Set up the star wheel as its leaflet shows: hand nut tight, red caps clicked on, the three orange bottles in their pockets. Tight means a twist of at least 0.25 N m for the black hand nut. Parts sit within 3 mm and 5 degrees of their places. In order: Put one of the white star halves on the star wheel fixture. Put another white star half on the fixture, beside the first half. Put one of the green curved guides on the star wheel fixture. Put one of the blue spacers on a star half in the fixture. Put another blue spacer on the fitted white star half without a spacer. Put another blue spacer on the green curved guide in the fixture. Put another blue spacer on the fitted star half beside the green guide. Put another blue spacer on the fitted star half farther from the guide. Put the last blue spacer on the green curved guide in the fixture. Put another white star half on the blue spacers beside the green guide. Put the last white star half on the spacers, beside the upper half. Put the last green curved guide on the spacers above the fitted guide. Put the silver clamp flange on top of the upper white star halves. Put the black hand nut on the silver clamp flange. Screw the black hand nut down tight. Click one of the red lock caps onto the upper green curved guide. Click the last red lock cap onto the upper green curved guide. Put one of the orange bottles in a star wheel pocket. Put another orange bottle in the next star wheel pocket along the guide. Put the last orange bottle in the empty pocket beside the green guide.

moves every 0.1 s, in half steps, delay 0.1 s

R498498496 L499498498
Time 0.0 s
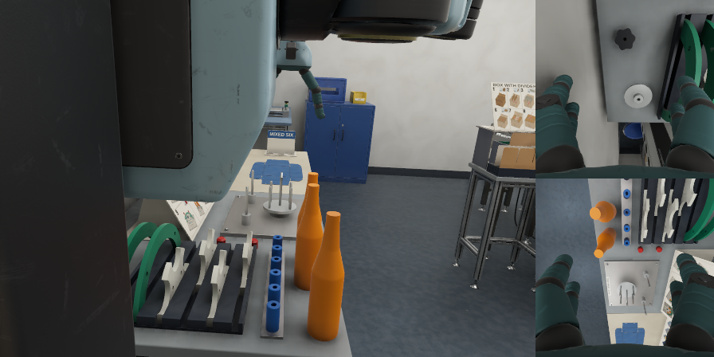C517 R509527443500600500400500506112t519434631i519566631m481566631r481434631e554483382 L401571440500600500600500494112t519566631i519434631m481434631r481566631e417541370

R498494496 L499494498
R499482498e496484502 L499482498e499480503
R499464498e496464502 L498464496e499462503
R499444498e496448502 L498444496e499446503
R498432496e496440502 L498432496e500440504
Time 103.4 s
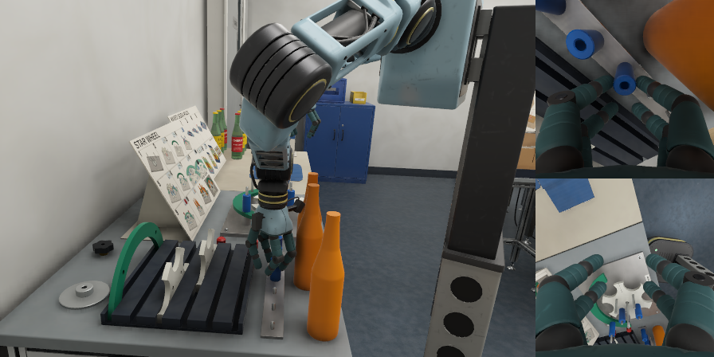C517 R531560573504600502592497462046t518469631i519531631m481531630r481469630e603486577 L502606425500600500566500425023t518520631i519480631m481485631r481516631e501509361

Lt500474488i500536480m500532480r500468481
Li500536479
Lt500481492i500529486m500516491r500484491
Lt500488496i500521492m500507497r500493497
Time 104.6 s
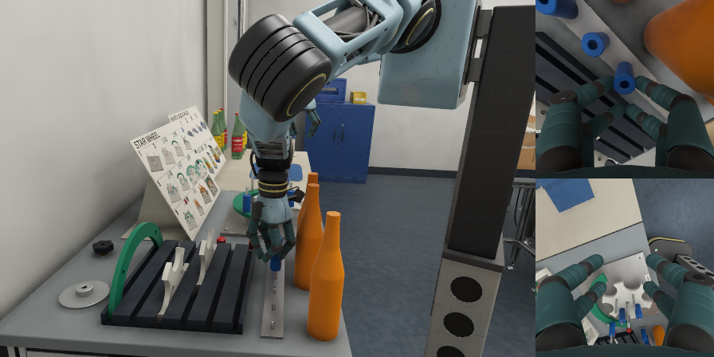C517 R531560573504600502592497462046t518469631i519531631m481531630r481469630e603486577 L502599427500600500566500424019t518517631i519482631m481493628r481509628e501507360

L462418595502516499500t500491497i500513495m500502499r500498499
L458420610502518499500m500503499r500497499
L458424614500520500500
L459426616501520502500t500495498i500508497m500497501r500503501
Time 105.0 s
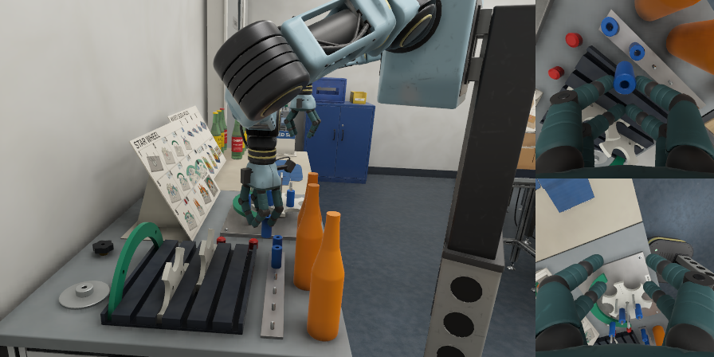C517 R530560573504600502592497462046t518469631i519531631m481531630r481469630e603485577 L495586442500600501559500419018t518517631i519482631m481494628r481508628e496508367

L466436622501520502500t500496499i500506498m500495502r500505502
L475454628503520501500
L485472635503520501500i500508498m500498501r500502501
L492486640503520501500t500494498i500509497m500501499r500499499e477520636
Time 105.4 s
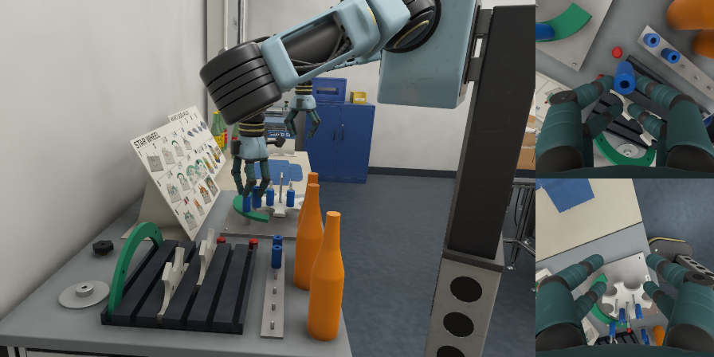C517 R531560573504600502592497462046t518469631i519531631m481531630r481469630e603485577 L489576462500600501549501413019t518517631i519482631m481490629r481512629e489512383

L497492642503520501500t500493498i500511497m500503499r500497499
L503496644503520501500t500492497i500512496m500504498r500496498
L513498644503520501500t500491497i500514495m500505498r500495498
L527500640503520501500i500515495m500505498r500495498
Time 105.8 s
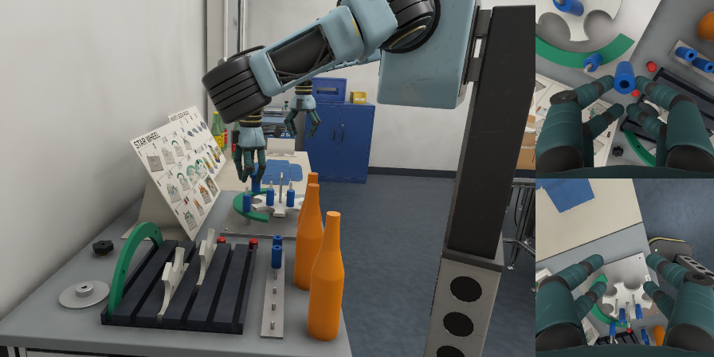C517 R531560573504600502592497462046t518469631i519531631m481531630r481469630e603486577 L488575486501600501539501408019t518517631i519482631m481492628r481509628e486515406

L537500637503520501500t500490497i500516494m500505498r500495498
L545500636503520503500
L547500630505518502500t500491497i500515495m500503499r500497499
L546506620505518502500i500514495m500502499r500498499
